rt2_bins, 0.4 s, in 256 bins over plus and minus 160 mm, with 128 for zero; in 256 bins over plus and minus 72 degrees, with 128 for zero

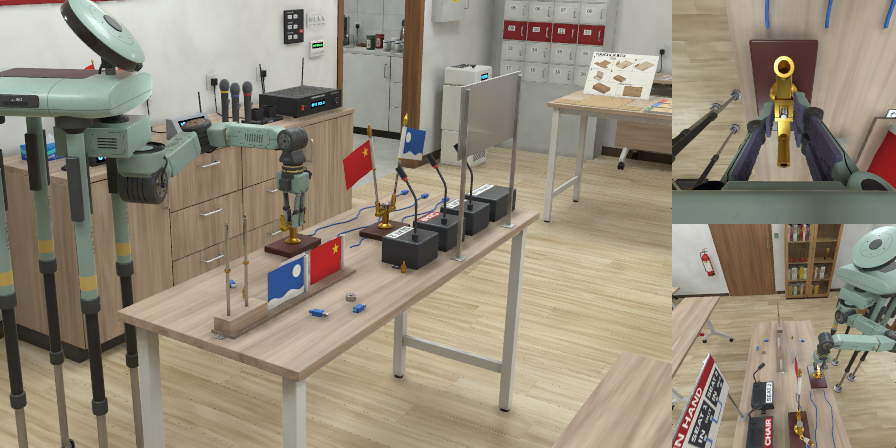R 618 183 873, 0 0 -100, 88 -48 0, 22. Base. Camera 959 -2166 1625, -8 95 -31, 100 9 1

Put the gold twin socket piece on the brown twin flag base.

0 128 128 128 128 128 128 158 128 128 128
